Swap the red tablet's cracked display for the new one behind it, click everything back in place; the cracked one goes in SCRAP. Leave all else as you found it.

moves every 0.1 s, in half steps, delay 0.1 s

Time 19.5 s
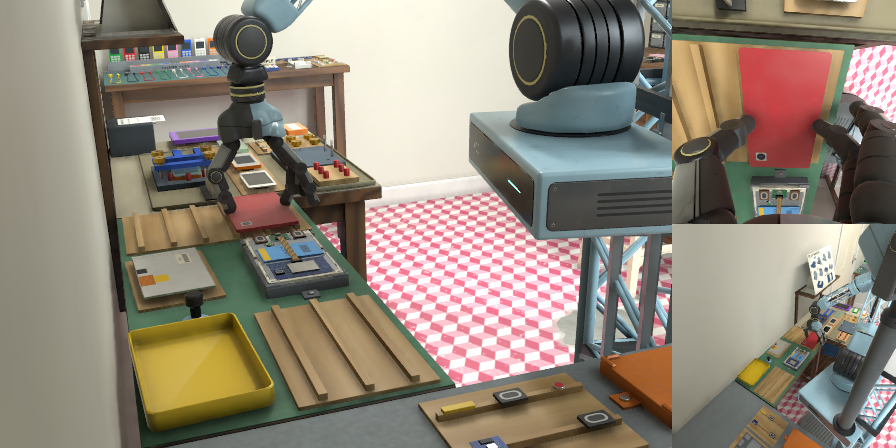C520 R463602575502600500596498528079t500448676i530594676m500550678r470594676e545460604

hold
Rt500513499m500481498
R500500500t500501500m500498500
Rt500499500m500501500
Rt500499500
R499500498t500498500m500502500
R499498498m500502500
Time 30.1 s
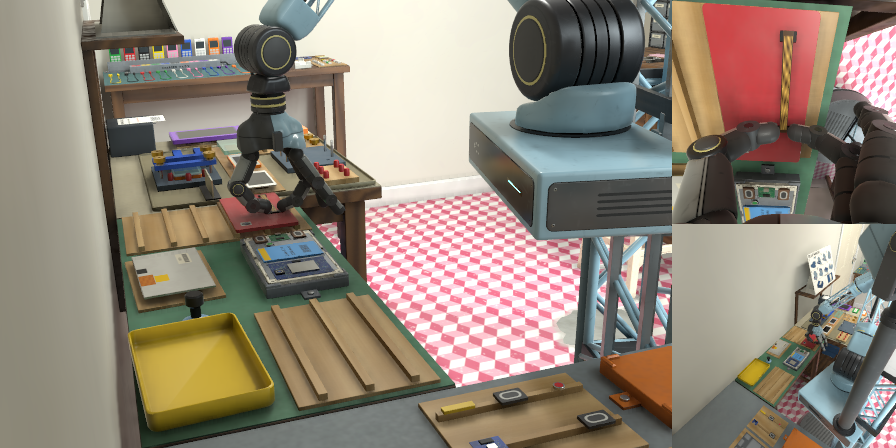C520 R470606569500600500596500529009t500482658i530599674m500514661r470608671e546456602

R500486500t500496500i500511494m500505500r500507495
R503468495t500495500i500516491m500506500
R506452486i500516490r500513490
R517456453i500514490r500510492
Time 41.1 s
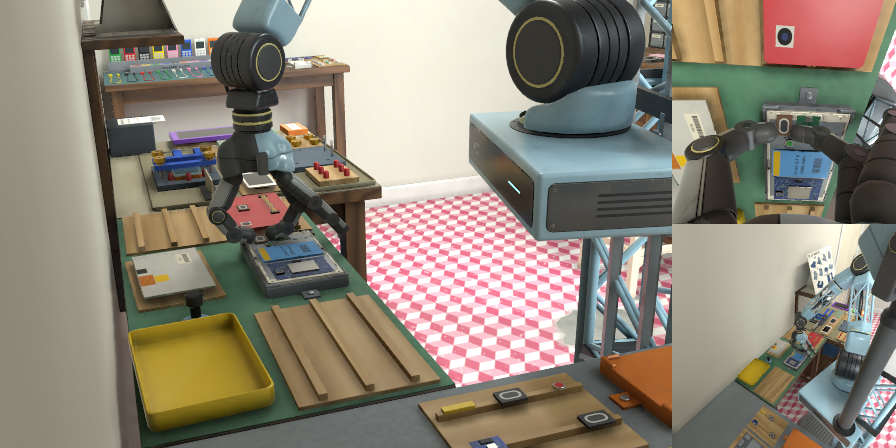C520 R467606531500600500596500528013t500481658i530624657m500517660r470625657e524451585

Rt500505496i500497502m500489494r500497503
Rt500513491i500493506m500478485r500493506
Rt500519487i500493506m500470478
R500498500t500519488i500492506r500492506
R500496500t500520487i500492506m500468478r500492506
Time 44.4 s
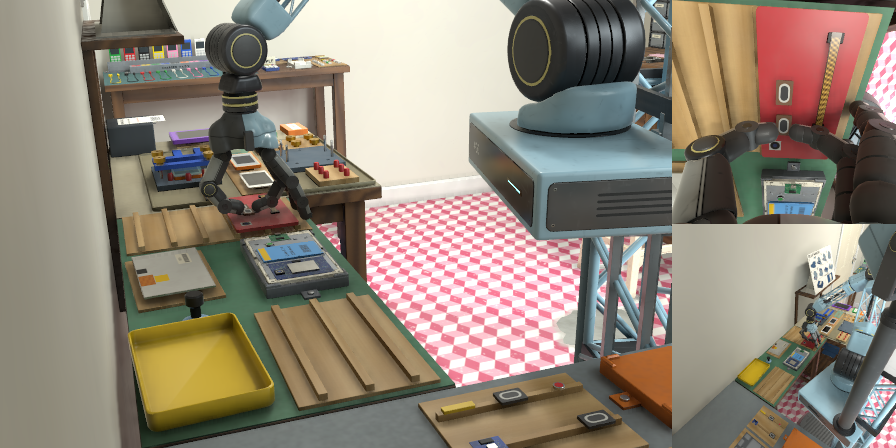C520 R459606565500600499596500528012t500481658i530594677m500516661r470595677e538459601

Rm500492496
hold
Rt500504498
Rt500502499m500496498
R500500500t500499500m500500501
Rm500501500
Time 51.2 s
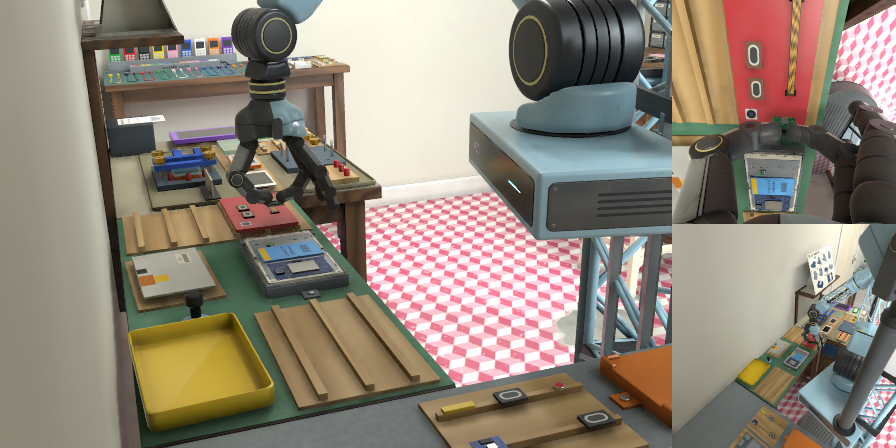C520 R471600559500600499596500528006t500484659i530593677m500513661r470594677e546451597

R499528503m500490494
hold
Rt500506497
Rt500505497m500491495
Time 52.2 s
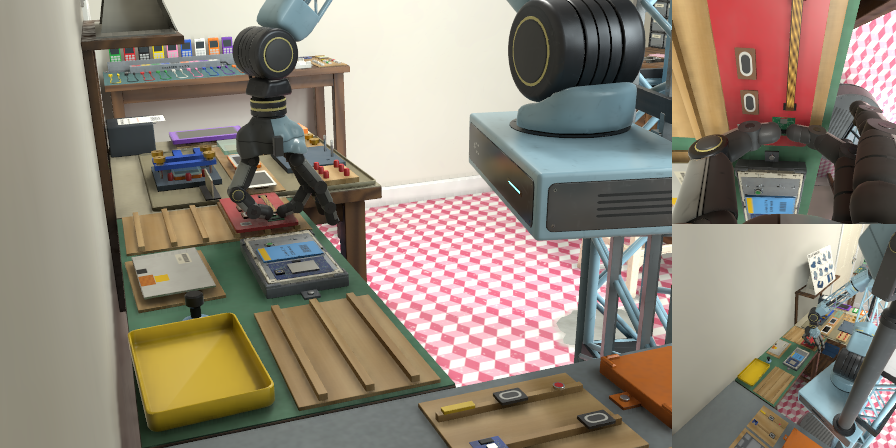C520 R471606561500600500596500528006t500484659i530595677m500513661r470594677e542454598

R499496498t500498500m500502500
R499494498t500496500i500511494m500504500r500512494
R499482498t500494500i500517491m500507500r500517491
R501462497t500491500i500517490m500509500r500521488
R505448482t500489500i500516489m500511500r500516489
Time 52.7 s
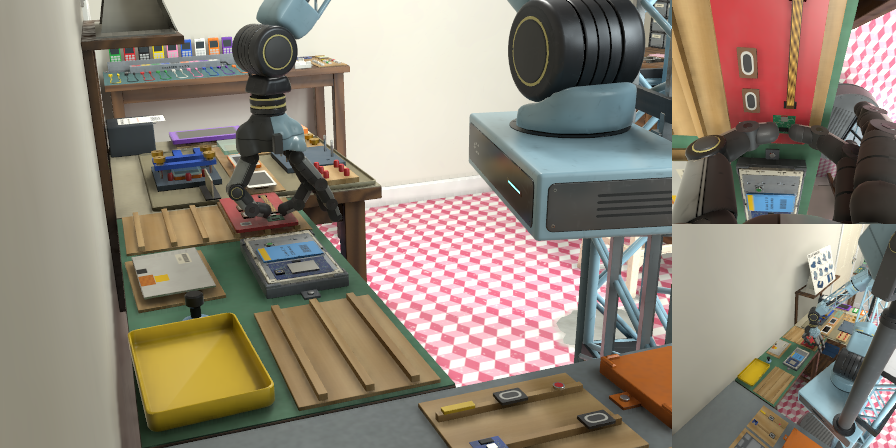C520 R471605560500600500596500528013t500481658i530603672m500517661r470603673e543453598

R514454445t500488501i500513490m500511500r500513490
R522472407t500492500i500511491r500509492e485466459
R525488390i500507494r500507494e467472456
R526496389t500498499e456476453
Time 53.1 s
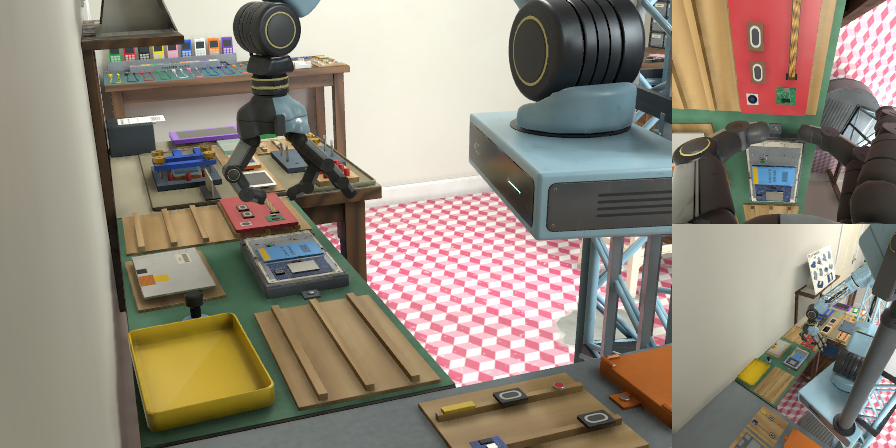C520 R473596550500600500596500528037t500469659i530620661m500529661r470621660e545445591

R528500387i500502498e451478448
R527500385e448482447
R527500385
R525502392
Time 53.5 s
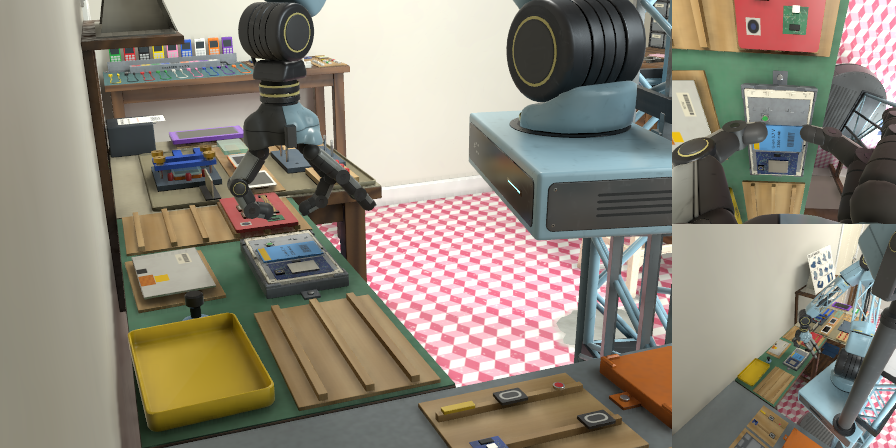C520 R479595527500600501596500528040t500467658i530624657m500530661r470624657e535440579

R522506403
R518514423
R511524455
R504528480
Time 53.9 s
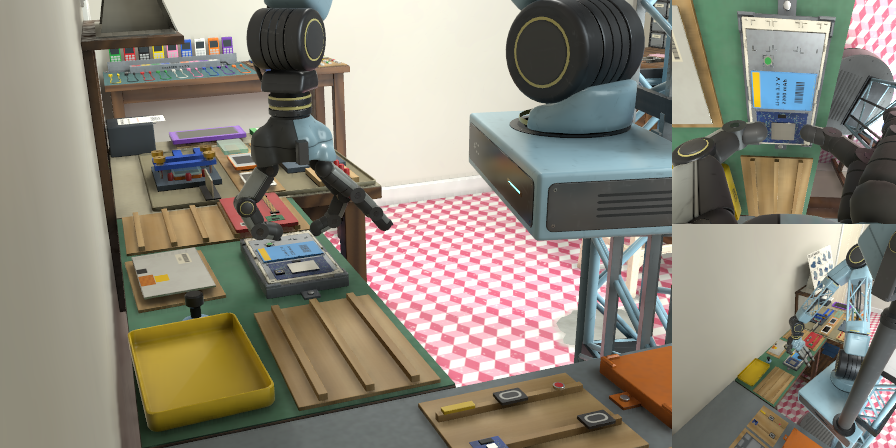C520 R483597507500600501596500528040t500467658i530624657m500531661r470624657e524438567

R501518496
R500506500
hold
hold
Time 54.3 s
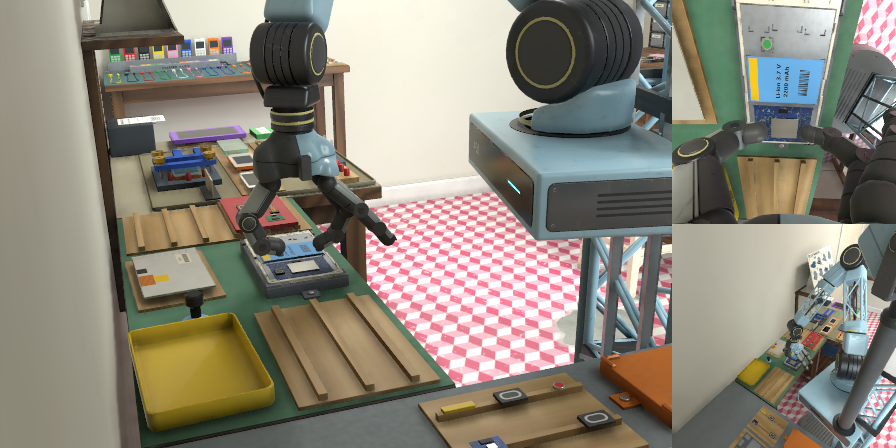C520 R484600504500600500596500528040t500467658i530624657m500531661r470624657e519440566

hold
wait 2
R503514501
R503528501e475522506
R500530500e473522506
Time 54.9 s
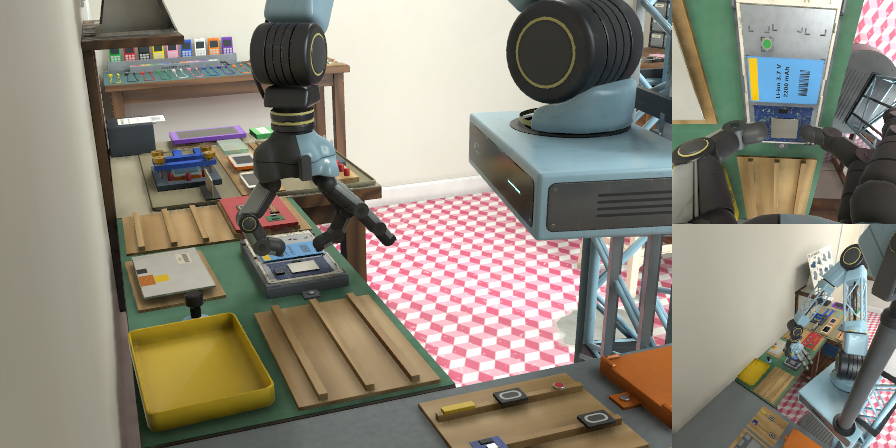C520 R484601504500600500596500528040t500467658i530624657m500531661r470624657e518440566

R501520502
R502510499
hold
hold
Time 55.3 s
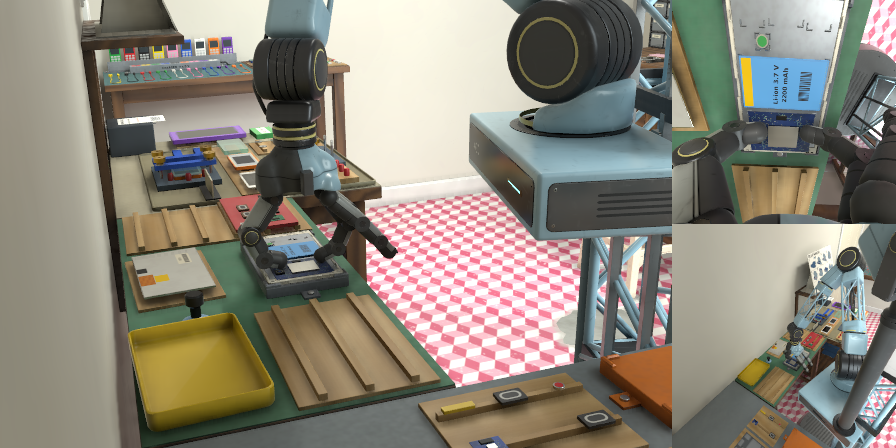C520 R484606504500600500596500528040t500467658i530624657m500530659r470624657e514444566

Rt500502501m500499501
Rt500503499i500500501m500496499
Rt500510497i500497503m500486495r500495505
R500502500t500515494i500493506m500477490r500493506
Rt500514495i500493506r500493506
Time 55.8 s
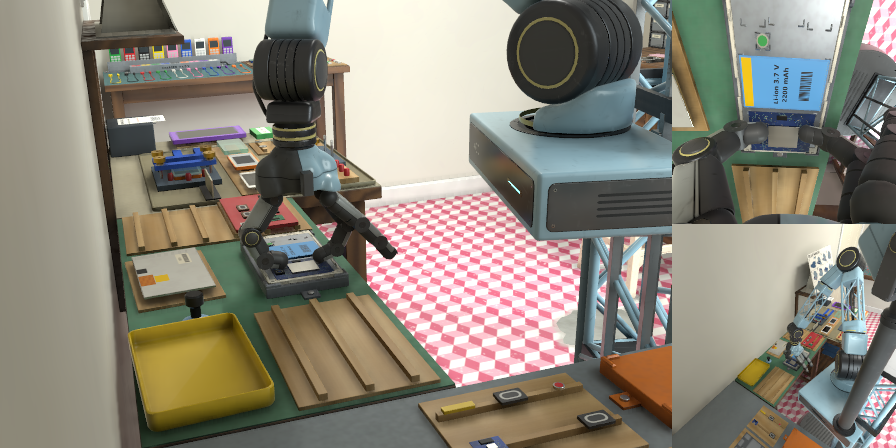C520 R484606504500600500596500528033t500470657i530624657m500526658r470624658e514444566

Rt500512495i500492506m500481492r500490508
Rt500510496i500492506m500485494r500493505
Rt500507497i500492506m500489496r500495504
Rt500505498i500492505m500492497r500497502
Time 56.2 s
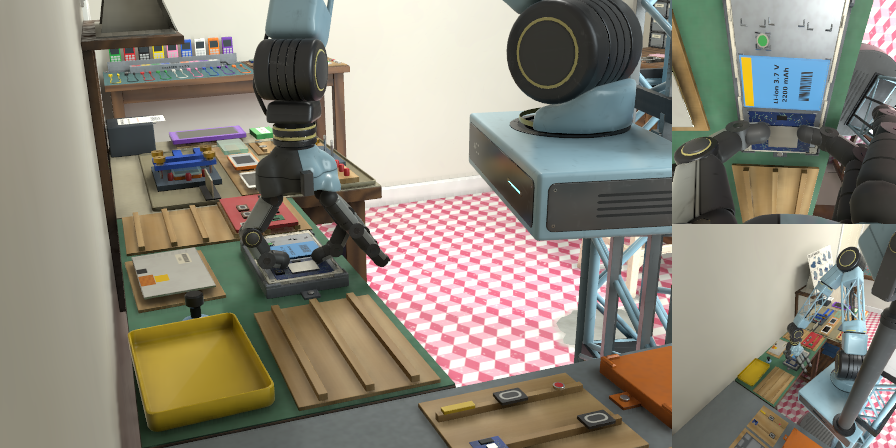C520 R484606504500600500596500528032t500471657i530615665m500526659r470611668e514443566

Rt500506498i500492505m500491497r500501499
Rt500512495i500493504m500481491r500503498
Rt500517492i500493504m500474486r500502499
R500500500m500473485r500499500
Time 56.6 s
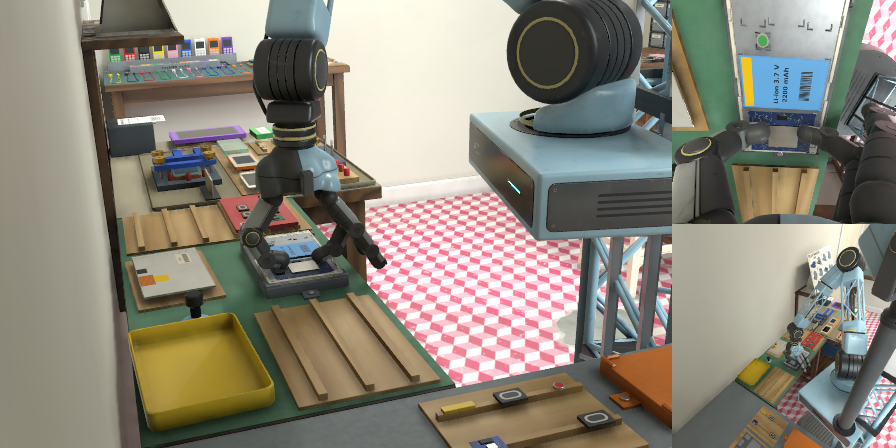C520 R484606504500600500596500528032t500471657i530606671m500526659r470609669e514443566

Rt500519491i500496502m500471484r500500499
R500498500t500520490i500497501m500470483r500499500
R500496500r500495503
R500496500t500521489i500498501m500469481r500492505
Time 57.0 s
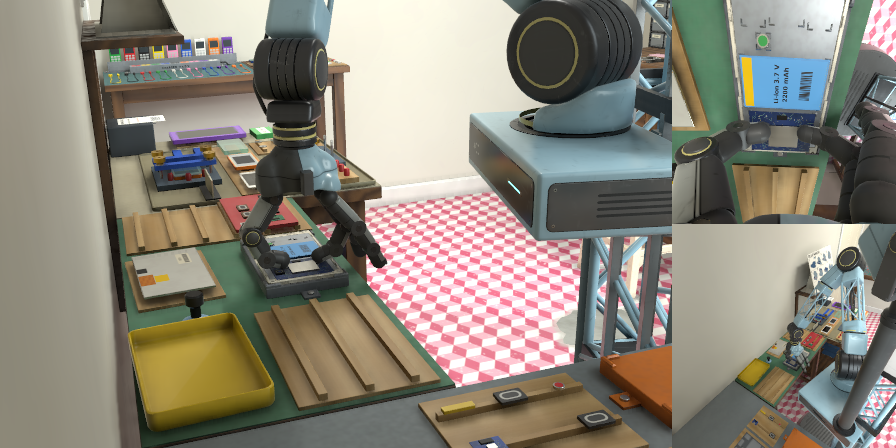C520 R484606504500600500596500528032t500471658i530600674m500526660r470609669e514443566

R500496500
R500498500t500522488i500498501m500468480r500495502
R500496500
Rt500522487i500498501m500466479r500497501
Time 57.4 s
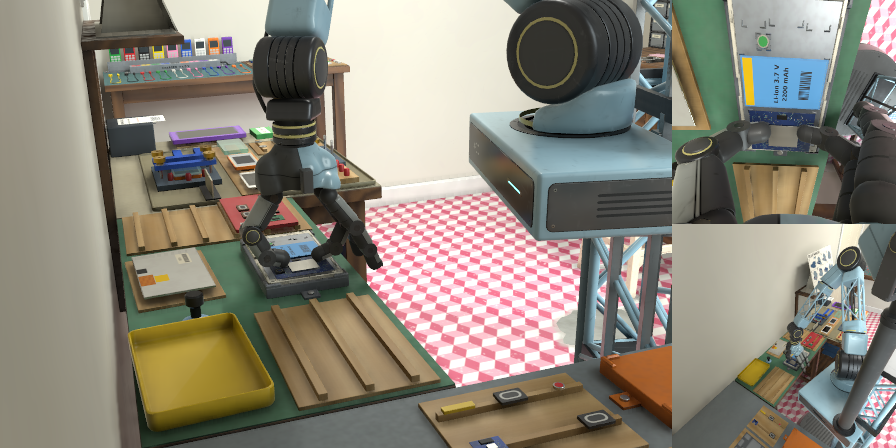C520 R484605504500600500596500528032t500472659i530598675m500526660r470601674e515443566

R500496500t500523487i500498501r500495502
R500496500
R500494500
R500492500
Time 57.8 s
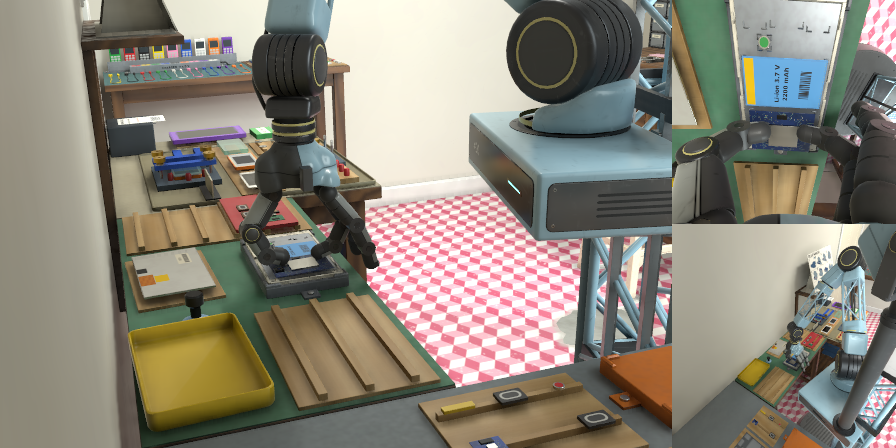C520 R484604504500600500596500528032t500472659i530596675m500526660r470596675e516442566

R500490500
R500486500
R501484502
hold
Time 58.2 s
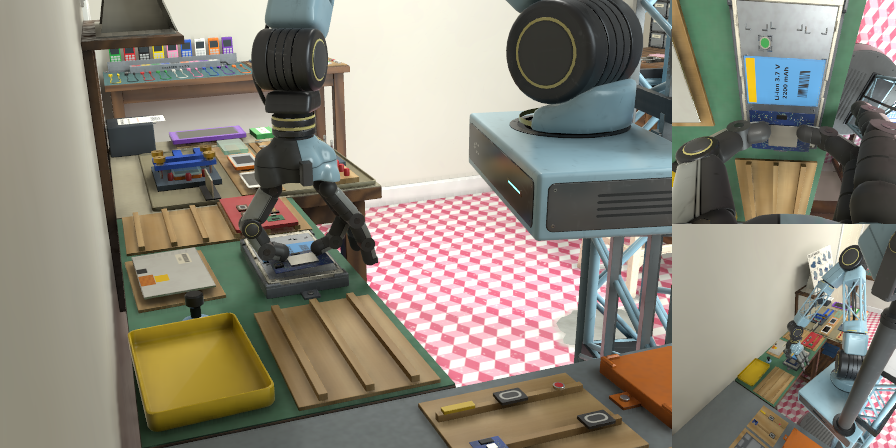C520 R484602504500600500596500528032t500471659i530596676m500526660r470595676e518441566

R500496500
hold
hold
R507480483t500522486i500498501m500468481r500499501
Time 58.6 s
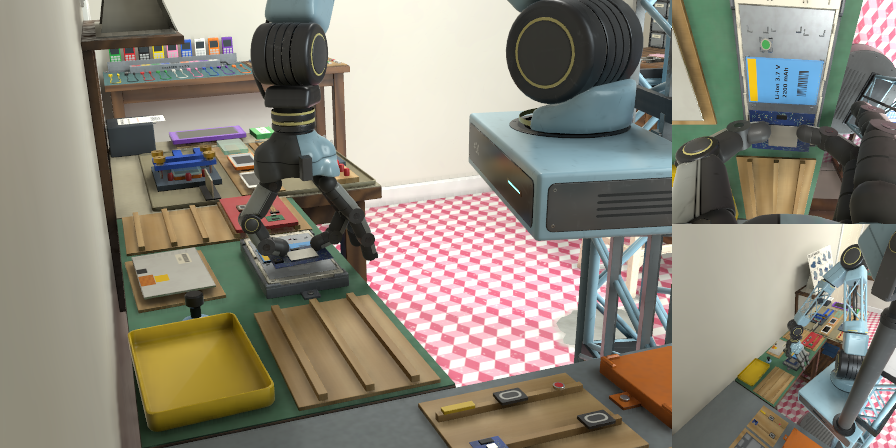C520 R484601504500600500596500528032t500471659i530596676m500526660r470595676e519440566

R515462462t500519489m500473485
R527468433t500516491m500476488
R533488412t500515491m500479489
R536500399t500514492m500480490e452496433
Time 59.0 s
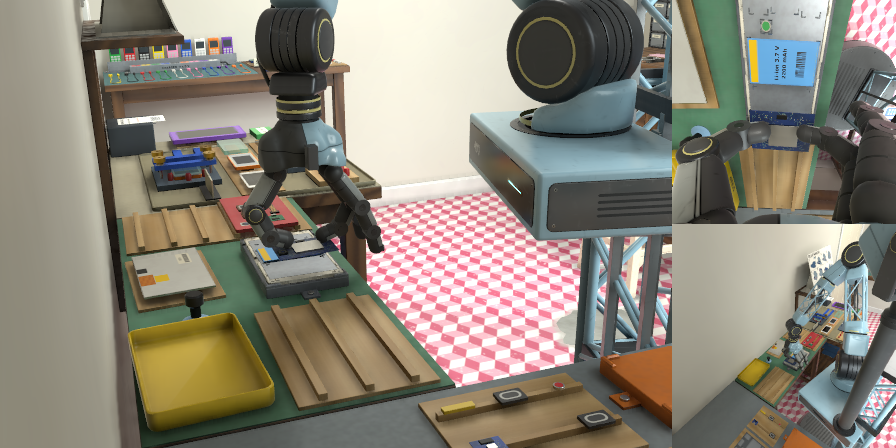C520 R487595497500600500596500528032t500471659i530594676m500526660r470595676e521436561

R538500398t500513492m500482491
R540500400t500512493m500483492
R540500398
R539500398
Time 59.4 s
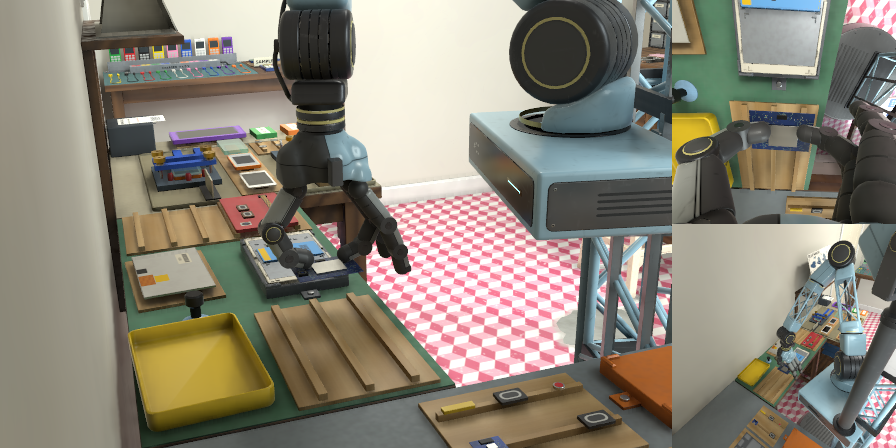C520 R495595476500600501596500528032t500471659i530594676m500526660r470594677e511435545

R538498398t500511494m500484493
R538498398e460514424
R538502400
R535512410
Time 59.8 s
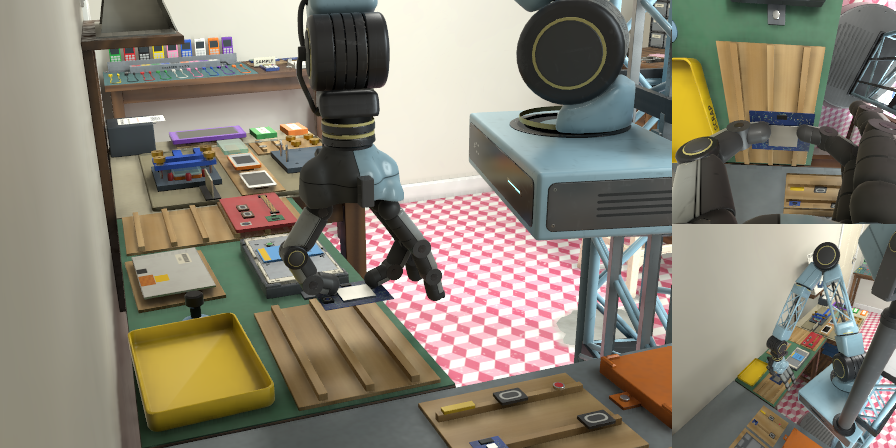C520 R503595455500600501596500528032t500472659i530594676m500526660r470594677e503436527

R530524420
R519540446
R511552476
R503546495
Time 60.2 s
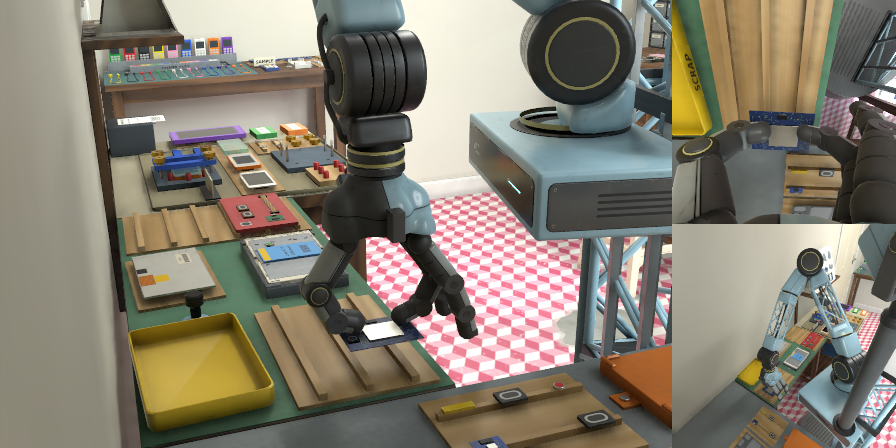C520 R509600439500600501596500528032t500472659i530594676m500526660r470594677e495441510

R500534500
R500518500
hold
hold
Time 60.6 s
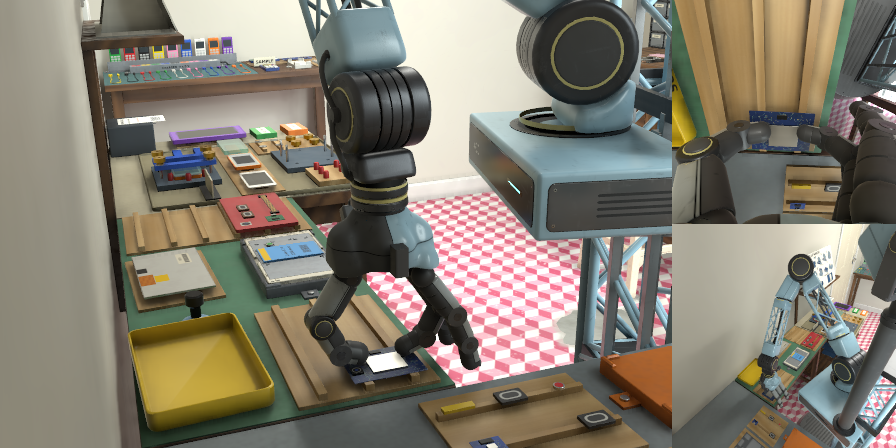C520 R509608438500600501596500528032t500472658i530594676m500526660r470594677e490446504

R500500500t500509496m500487495
R500498500t500503498m500495498
Rt500499500m500500501
R500496500m500501500
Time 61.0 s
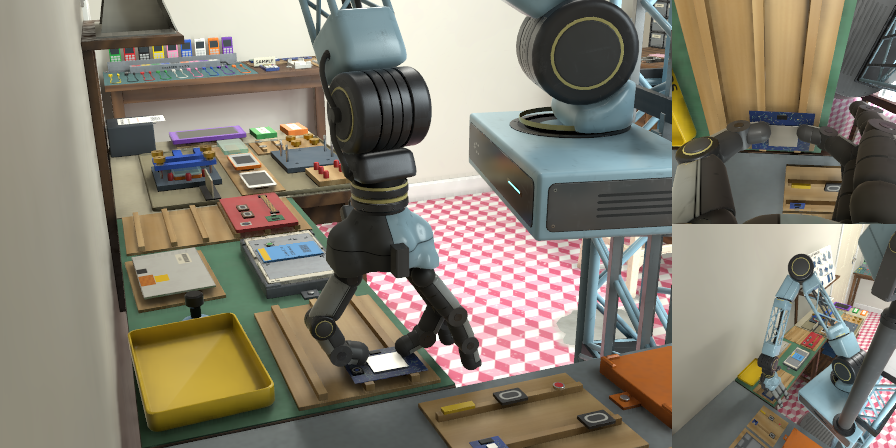C520 R509607438500600500596500528032t500471658i530594676m500526661r470594677e490445504

R500494500t500499500
R501488502t500498500i500502499m500502500r500502499
R501476502t500497500i500515492m500502500r500516492
R498462501t500498500i500520489r500523487e520480531
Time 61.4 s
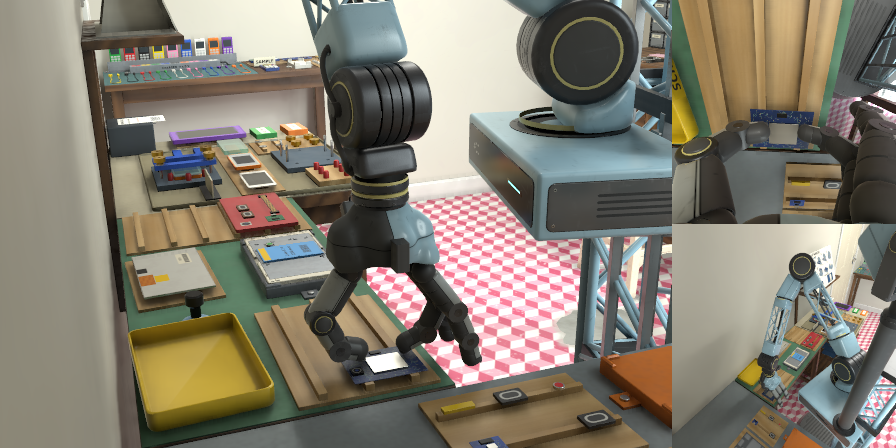C520 R509606438500600500596500528034t500470658i530595676m500527661r470595676e491444505

R498452501i500522486r500522486
R500454500i500516489r500514489
R502470499i500511491r500509492
Ri500507494r500505496
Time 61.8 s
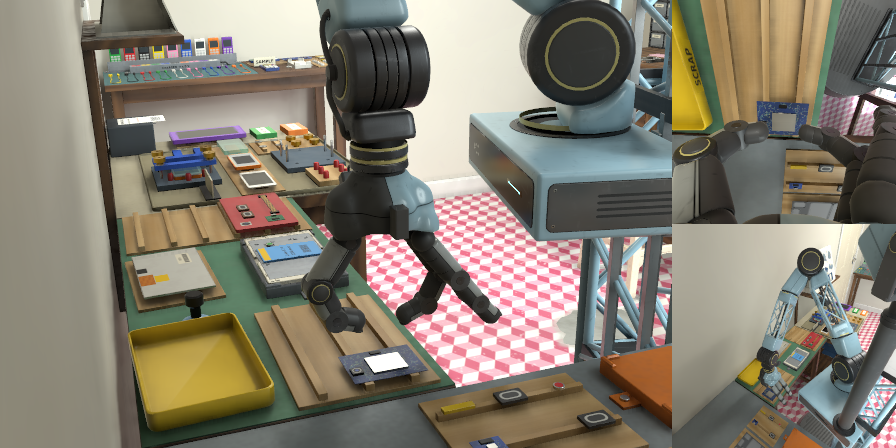C520 R509596438500600500596500528037t500469658i530620661m500529661r470618663e497439511

Rr500505496
Rm500500499r500505496
Rm500501500r500504497
Rt500493507m500508506
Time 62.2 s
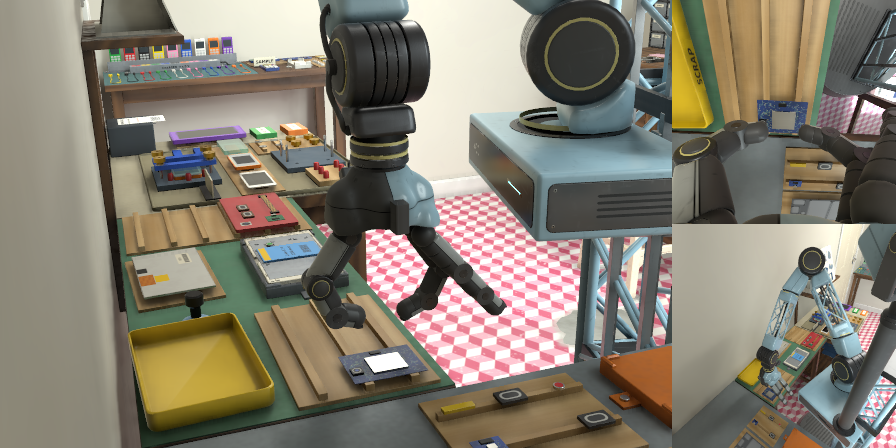C520 R509596438500600500596500528037t500469658i530624657m500528660r470623659e497439512

Rt500474518m500526517
Rt500456519m500547518r500501499
Rt500448511m500552510
Rm500536502
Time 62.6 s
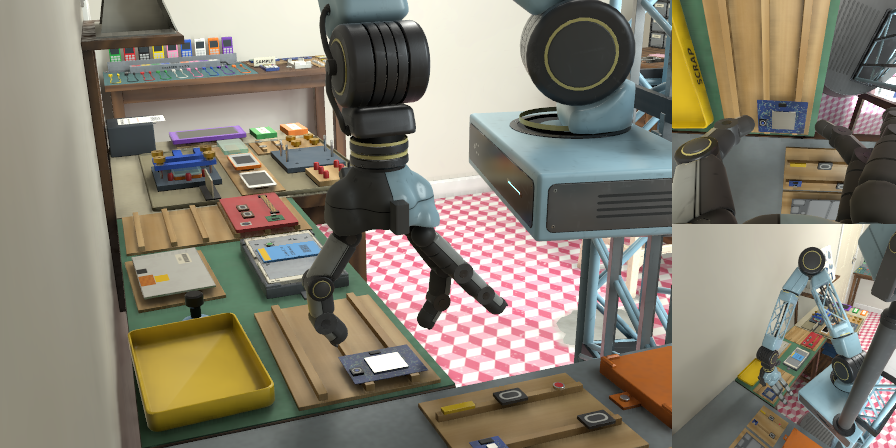C520 R509596438500600500596500528101t500439677i530624657m500563679r470623658e497439512

Rt500477497m500518498
Rr500502498
Rt500496499
R499496503t500501500m500498500
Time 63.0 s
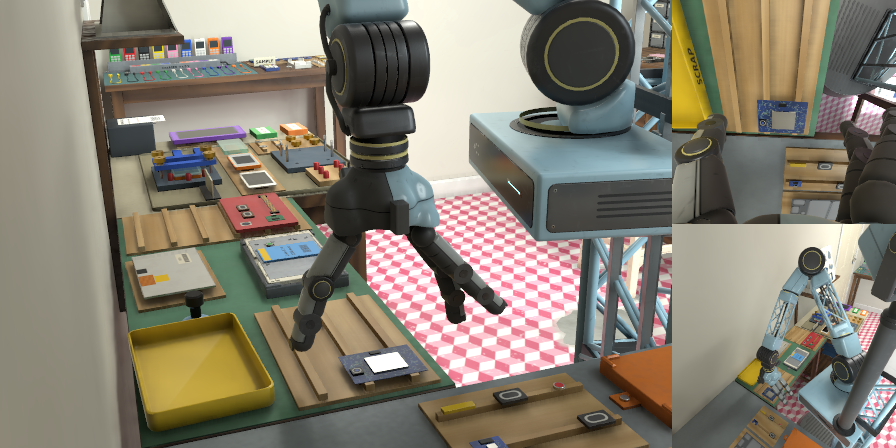C520 R509596438500600500596500528153t500409676i530624657m500590678r470623658e497439512

R488476508t500505500m500495500r500502498
R472458517500504500500t500508500m500492500r500502498
R443462532499518498500t500510500m500490500
R421482548499532496500t500510500m500490500
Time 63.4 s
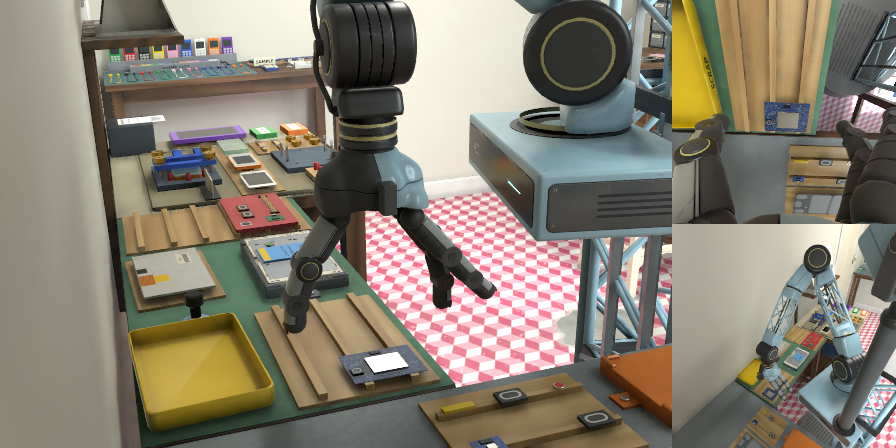C520 R505590440500600500597500526146t500414676i530624657m500583678r470622659e500437517

R408498554499538496500t500509500m500489500
R406500556499540496500t500507499m500489499e496514560
R406500554501540497500t500506499m500489499e494516556
R406500556501540497500t500506500m500489500e495516550
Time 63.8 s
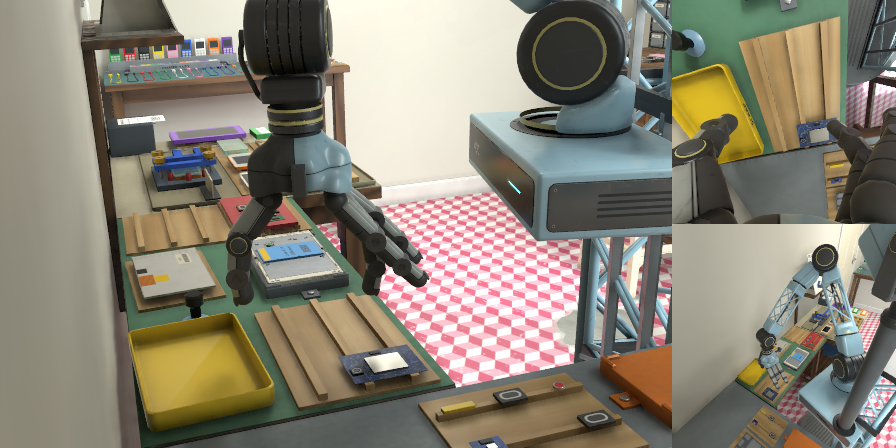C520 R487589451503600499600497499121t500425676i530624657m500569678r470622659e501438530

R408500556499538498500t500507500m500490500e497516543
R408500556499538498500t500508500m500489501
R408500554501538497500t500509499m500489500
R411502551501538497500t500509500m500488500
